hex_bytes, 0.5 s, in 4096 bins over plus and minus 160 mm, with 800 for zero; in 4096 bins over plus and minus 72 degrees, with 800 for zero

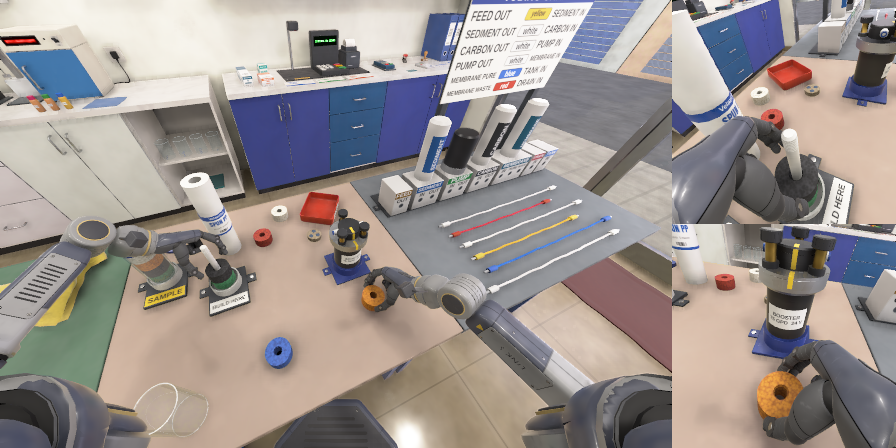R 104 578 287, -48 87 -11, -23 0 97, 54, tips 15 12 124, 24 80 126, 6 81 125, -10 40 64, -21 39 58. L -339 509 351, 42 89 -17, -38 1 -92, 68, tips 16 -4 125, 24 -86 126, 7 -87 126, -10 -43 56, -22 -41 52. Base. Head 0 46. Camera 1494, 0 72 70, 100 0 0

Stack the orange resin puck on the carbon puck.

DA96E38888357FD7A79A280A8387F07FB7C07F38007B47F98018017C87FD8037D7873B024367D47FE8532237F27F38028007E38008007E2800802817842805807833800800800800800
